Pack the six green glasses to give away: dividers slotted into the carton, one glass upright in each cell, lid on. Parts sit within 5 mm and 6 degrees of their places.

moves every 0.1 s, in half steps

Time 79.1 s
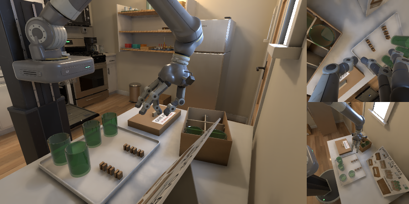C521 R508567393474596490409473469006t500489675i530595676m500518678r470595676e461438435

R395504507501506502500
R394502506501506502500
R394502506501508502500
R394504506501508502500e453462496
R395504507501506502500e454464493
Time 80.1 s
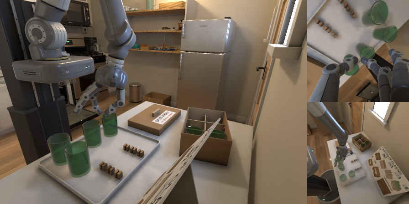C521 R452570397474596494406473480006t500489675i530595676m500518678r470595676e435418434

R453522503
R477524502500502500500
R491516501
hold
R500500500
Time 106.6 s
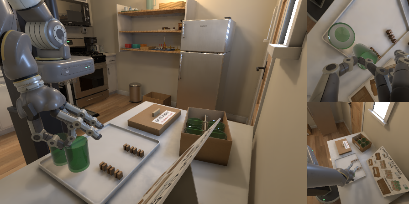C521 R433574357526596505595474518000t500488675i530606671m500508677r470605672e379420388

R500416500i500494503r500492505
R501410502
R512416506502498499500i500495502
R525430512i500495502r500499500
R551452520502496499500i500495502
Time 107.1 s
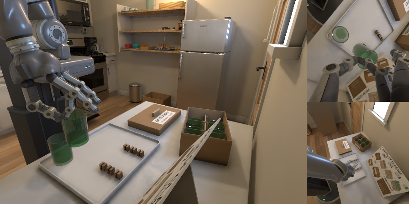C521 R436554358526596505595474519000t500488675i530598675m500508677r470598676e380411406

R573472532502494499500
R588488538502494499500r500498501
R595498541500494497500
R596504543500494497500
R596504543500494497500
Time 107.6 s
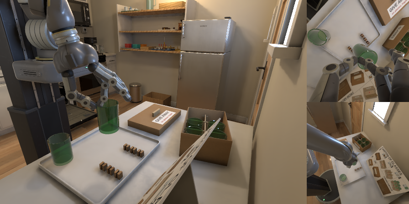C521 R459551369526596507593473524000t500488675i530595676m500508677r470596676e389411405

R596502543499492498500
R597502544499492498500
R599502543500494497500
R596502543500494497500
R596502543500494497500
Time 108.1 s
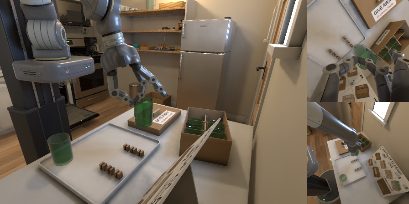C521 R486552381526596509591473530000t500488675i530595676m500508677r470596676e403415400

R596502543500494497500
R596502543500494497500
R596502543500494497500
R596502543499494498500
R596502543499492498500
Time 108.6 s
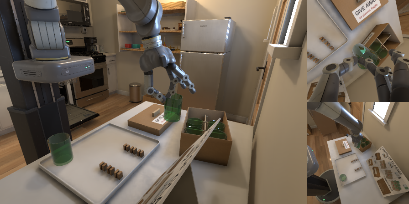C521 R513553393526596511589472535000t500488675i530595676m500508677r470596676e422422397

R597502544500492497500
R596502543500494497500
R596502543500494497500
R594500544500494497500
R593500542500494497500
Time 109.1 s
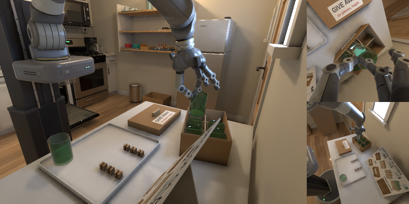C521 R540554405525596513587472541000t500488675i530595676m500508677r470596676e441432398

R589502540498494497500
R579502535498494497500
R565500530500496497500
R549500522
R535500515500498497500
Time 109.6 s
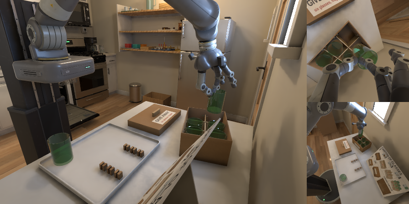C521 R561555415525596514585471545000t500488675i530595676m500508677r470596676e455443403

R517498507
hold
hold
hold
hold
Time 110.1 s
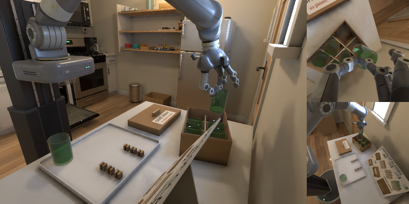C521 R563554416526596514584471546000t500488675i530595676m500508677r470596676e457444403

R500514500499494498500
R499528498498488497500
R499544498499490498500
R500554500500494500500
R500560500
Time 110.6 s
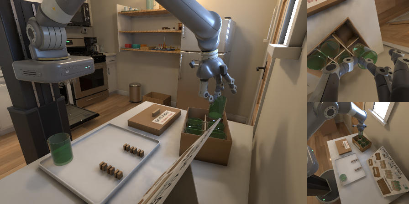C521 R563564415525596515580471552000t500489675i530595676m500508677r470596676e459449401

R500560500
R499558498
R498554501
R498546501
R500536500
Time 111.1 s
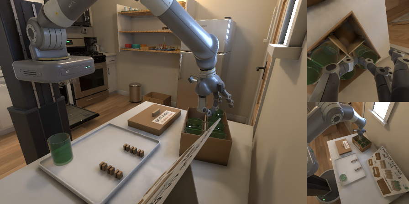C521 R563580416525596515580471552000t500489675i530595676m500508677r470596676e464457400

R499526498
R500516500
R500508500
R500502500
hold
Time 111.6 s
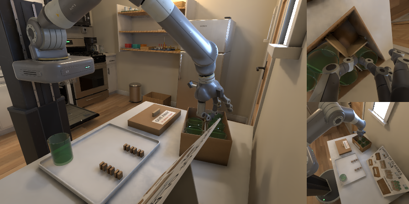C521 R563584415526596515580471552000t500489675i530595676m500509677r470596676e466460400

hold
Rt500499500m500505499
Rt500499500
Rt500500501m500505499
Rt500500501m500506499
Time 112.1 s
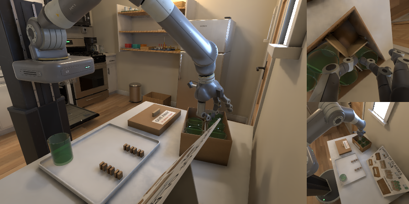C521 R563584415526596515580470552002t500489675i530595676m500514677r470596676e466460400

Rt500500501m500507500
R500502500t500499500m500504501
Rm500499501
Rt500499500
hold
hold
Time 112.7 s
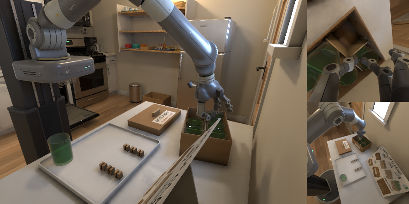C521 R563584415526596515580470552004t500489675i530595676m500517677r470596676e465460400

Rm500499500
hold
R500498500
R500482500
R500462500e488480496
R497444500e480470497
R489436495
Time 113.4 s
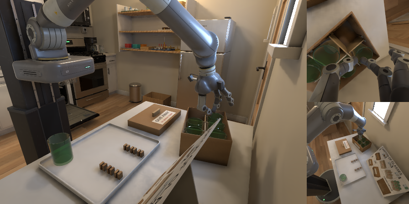C521 R562575415526595515580470552004t500488675i530595676m500516677r470596676e463455399

R469442490m500501501
R447454483500498500500m500502501
R424472472
R409488468500498503500
R401498467500496503500
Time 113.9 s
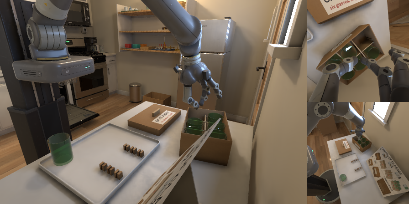C521 R543566409526596514579471553006t500488675i530595676m500518678r470596676e449441396

R401502467501496502500
R401504467501496502500
R401504467
R401502467501498502500
R401502467500496503500
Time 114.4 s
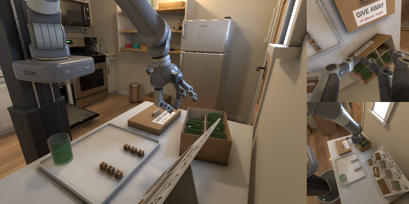C521 R515567399525596515578471556006t500488675i530595676m500518678r470596676e431431389

R401504467
R403504466502498503500
R403502466501496502500
R401502467501496502500
R401504467
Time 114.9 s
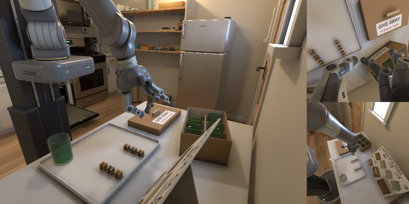C521 R488567390524596516576471558006t500488675i530595676m500518678r470596676e411425385

R401504467500498503500
R401502467500496503500
R401502467
R401504467501498502500
R401504467501496502500
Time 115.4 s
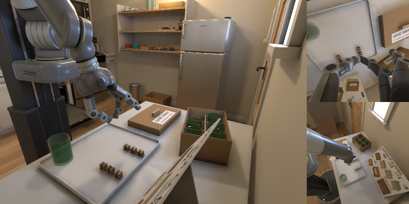C521 R460568381523596517575472560006t500488675i530595676m500518678r470596676e391422385

R401502467500496503500
R401502467500498503500
R403504466500498503500
R402504468501496502500
R404504467
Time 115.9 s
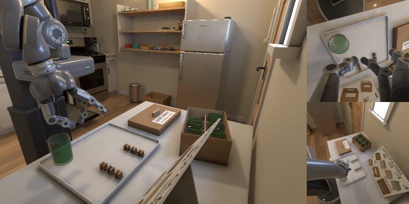C521 R433569371522596518573472562006t500488675i530595676m500518678r470596676e371421388

R408504469500498503500e469494522
R420510473e495490518
R438516478500498503500e503496505
R460522484e509502491
R477524492e514506485
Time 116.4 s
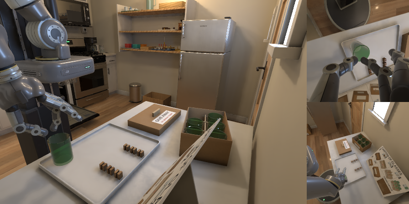C521 R415573365521596518572472563006t500488675i530595676m500518678r470596676e366421390

R492514496e512504489
R499504498e508498497
hold
hold
R501512502t500492501i500523486m500499500r500521488
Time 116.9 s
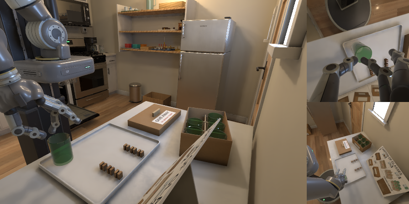C521 R414575365520596518573473563006t500488675i530596675m500518678r470596676e367422388

R501524502
R500530500i500520487r500517489
R499530498i500511492r500509493
R500524500i500508494r500508493
R500518500r500508493
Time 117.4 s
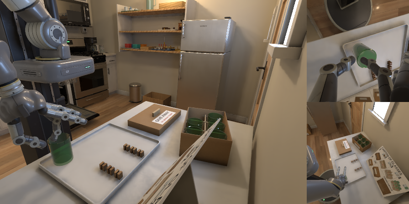C521 R414583365520596518573473563013t500481676i530624658m500517678r470621660e368427381

R500510500r500505495
hold
Rr500501499
hold
Rt500505500m500496500
Rt500506500m500495500
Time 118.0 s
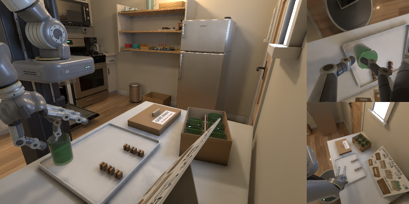C521 R414583365520596518573473563011t500481676i530625657m500516678r470625657e368427380

Rt500506500m500495500
Rt500506500m500495500
Rt500506500m500495500
Rt500502500m500498500
Rt500508496i500498502m500488494r500497503
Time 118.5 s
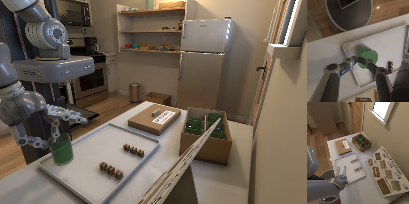C521 R414583365520596518573473563000t500488677i530625657m500511679r470625657e368427380

Rt500515492i500495505m500477487r500493506
Rt500520489i500491508m500469482r500493506
Ri500491507r500492506
Rt500519490i500492506r500492506
Ri500492506r500492506
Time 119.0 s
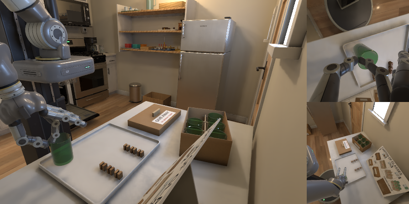C521 R414583365520596518573473563000t500490675i530614666m500510677r470615665e368427380

Ri500492505r500492505
R501496502i500493505r500492505
R501482502r500492505
R500466500i500496502r500492505
R499448498i500501499r500493504
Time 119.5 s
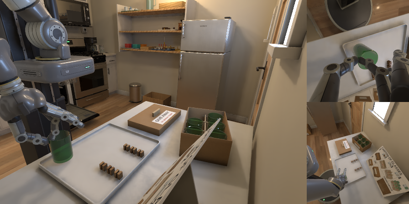C521 R414580365520596518573473563000t500490675i530605672m500510677r470603673e368425384

R500432500i500501499r500496502e508458563
R500418500i500498501r500498501e530446581
R502412503e550446592
R511418505502498499500i500496502r500498501e557456585
R523430508502494499500e554468570
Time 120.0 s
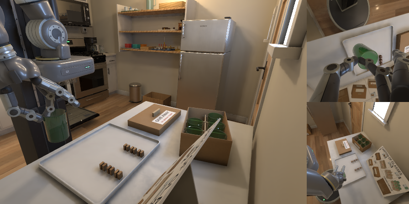C521 R415558366520596517572474564000t500490675i530603673m500510677r470598675e378411406

R546450514502486499500i500497501e541482547
R569468522502480499500i500497501e529492521
R587484530502476499500i500496502e522500497
R595496534502474499500i500496502r500499500
R596504535502474499500
